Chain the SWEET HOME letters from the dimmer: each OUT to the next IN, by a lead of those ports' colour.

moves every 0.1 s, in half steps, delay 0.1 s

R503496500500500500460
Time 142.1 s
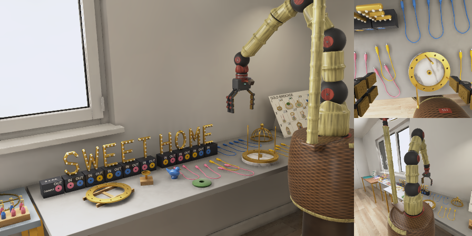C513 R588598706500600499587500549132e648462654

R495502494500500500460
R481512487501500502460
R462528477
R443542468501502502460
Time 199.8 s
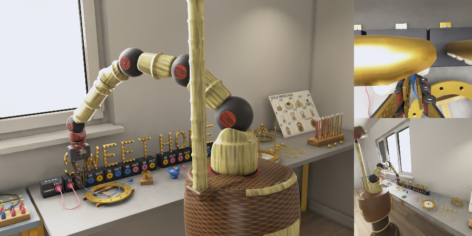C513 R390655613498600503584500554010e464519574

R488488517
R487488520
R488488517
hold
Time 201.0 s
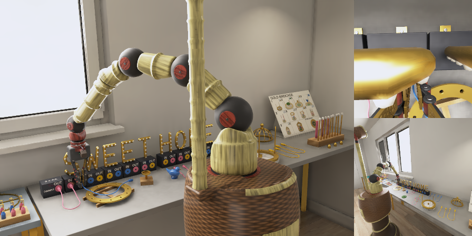C513 R390655614497600504584500554010e464519574

hold
hold
hold
hold
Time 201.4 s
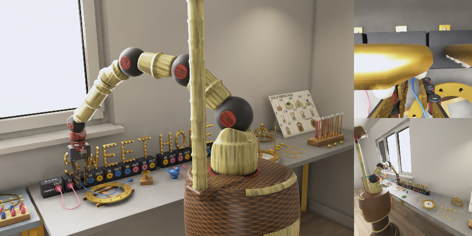C513 R390655614497600504584500554023e464519574

hold
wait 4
R503496498
hold
hold
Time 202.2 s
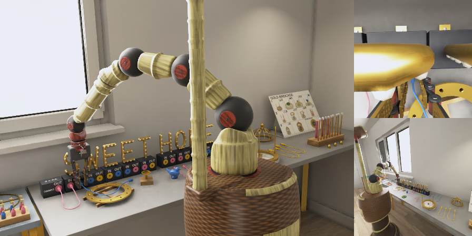C513 R390655614497600504584500554023e464519574

hold
R506478498
R512458499
R528438506
R549432515
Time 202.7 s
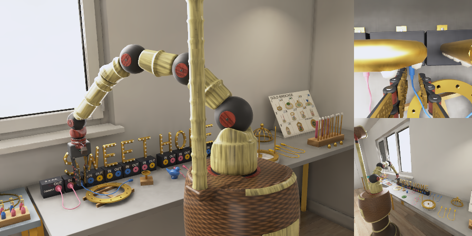C513 R391650614497600504584500555023e466516573

R572444528
R588462539
R597482544
R598486546
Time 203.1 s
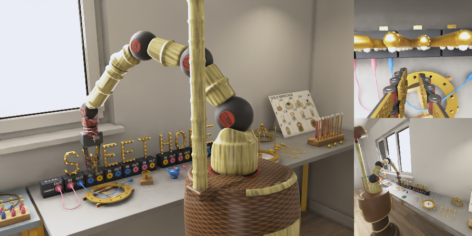C513 R406641620497600504584501555023e475504575

R598486546
R597486544
R593486542
R585488538
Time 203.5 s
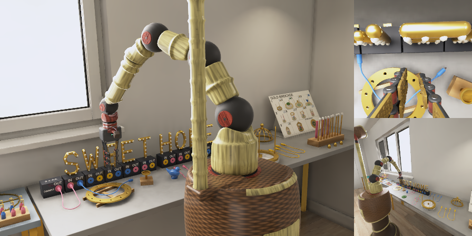C513 R425639629497600504584501555023e486497579

R567490532
R547492522
R523492510
R510496500
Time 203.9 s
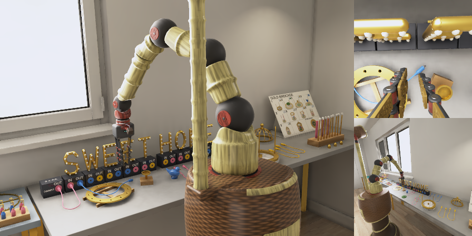C513 R438638635497600504584501554023e493494583

hold
hold
R506510498500526500500
R510526493500550500500
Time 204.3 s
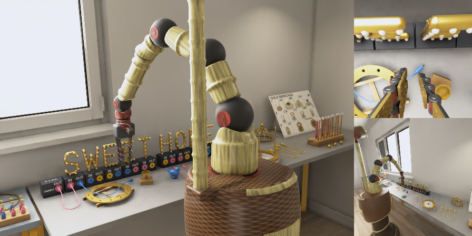C513 R438638635497600504584500554023e494493583

R511538489500566500500
R511538489501568502500
R511536489501570502500
R511536489501570502500
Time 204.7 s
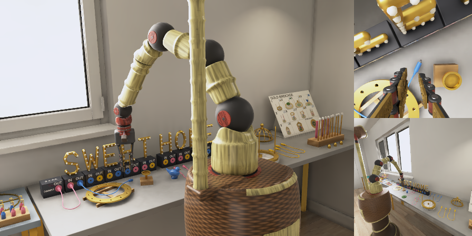C513 R440646634499600505599500511023e491497584

R513536490500566500500
R513532490500558500500
R506516495500536500500
R503502498
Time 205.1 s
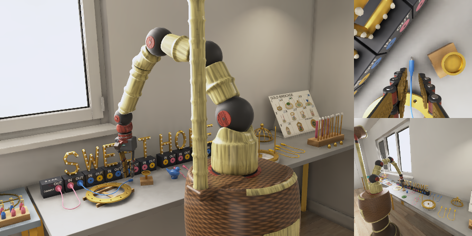C513 R442653632502600505594500467023e489502585

R503496500501502502500
hold
hold
R502510506
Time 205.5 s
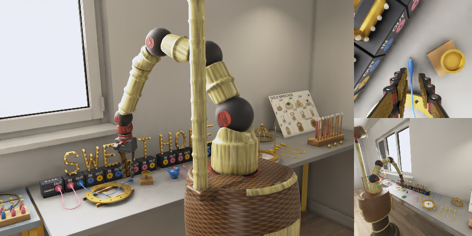C513 R442653632502600505594500465023e489502585

R500524513500502500500
R500534510
R501528504
R502516499
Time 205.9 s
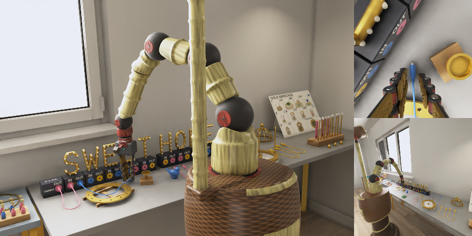C513 R441659634502600505593500464023e487506587

R502502499
hold
R504496499500500500477
hold
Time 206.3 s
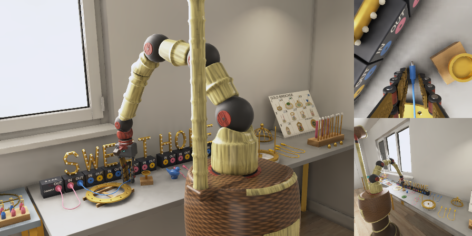C513 R441660633502600505593500464023e487507588

hold
hold
hold
hold
hold
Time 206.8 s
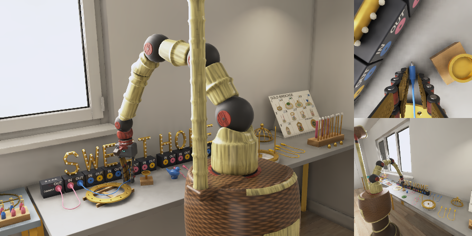C513 R441660634502600505593500464016e487507588

hold
hold
hold
hold
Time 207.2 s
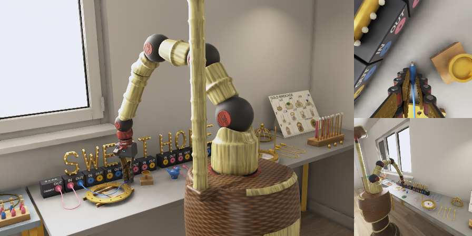C513 R441660634502600505593500464011e487507588

hold
R502502499
R502506499
R502510499
R500514497
hold
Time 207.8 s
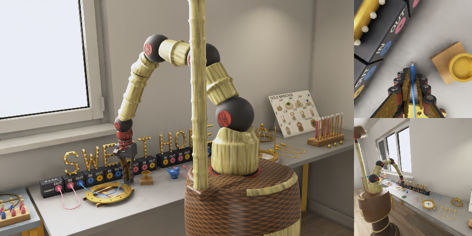C513 R441661633502600505593500464011e486508588

R504506499498500501500
R504500499
R504498499
hold
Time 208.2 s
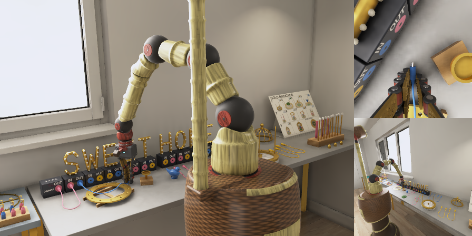C513 R441662633502600505593500464011e486509588

hold
R502480499
R498462497500498500500
R480444490500490500500
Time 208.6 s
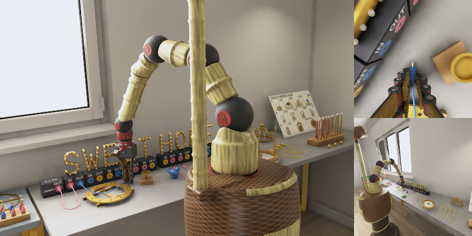C513 R441661633502600505593500464011e486508588

R461442479500478500500
R440456471500460500500
R426476466500444500500
R421492463500438500500
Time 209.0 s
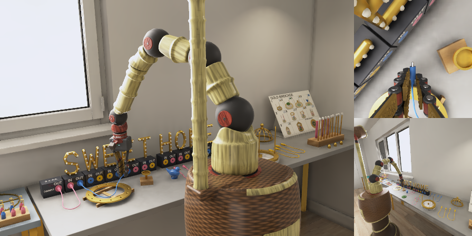C513 R434651630501600505598500479011e486502583

R421496463500436500500
R422496461498436501500
R424496463498438501500
R430502468500444503500
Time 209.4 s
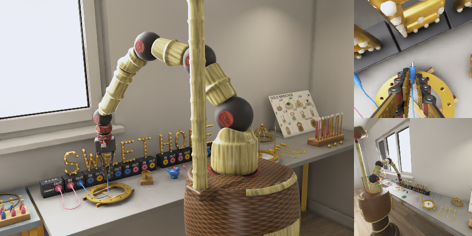C513 R417650622500600505597499523011e478506578

R438508475500452503500
R459518489500470503500
R477520500
R494514505
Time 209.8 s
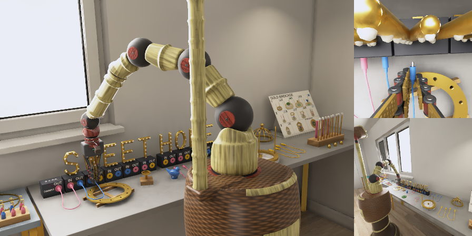C513 R404653617497600504584500554011e471511576

hold
hold
R503496498
hold
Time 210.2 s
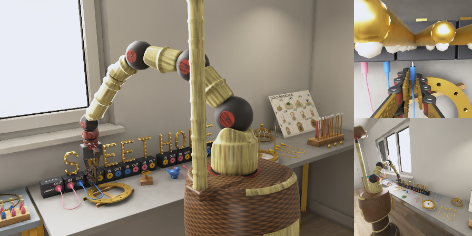C513 R403655618497600504584501554011e471513576

hold
hold
R503498500
hold
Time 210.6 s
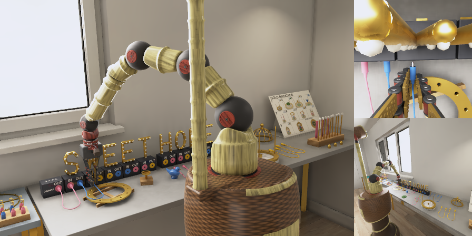C513 R402655618497600504584501554011e470513576

hold
R502496499
hold
R501496502
R499494506500500497500
R498494507
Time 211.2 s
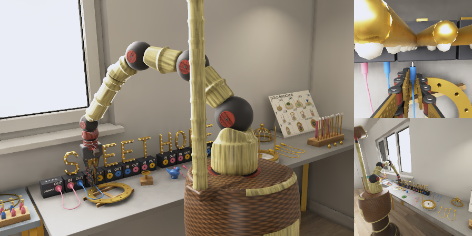C513 R402655618497600504584501554011e470514577

R496496508
R496496511
R496492511
R494492512
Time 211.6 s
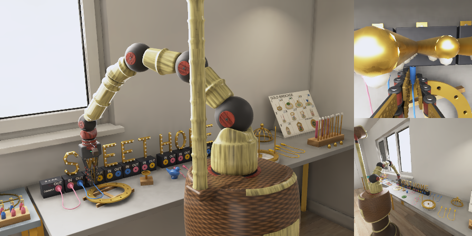C513 R401655620498600504584499554011e469515577

R491490515
R489488516
R486488518
R486488518
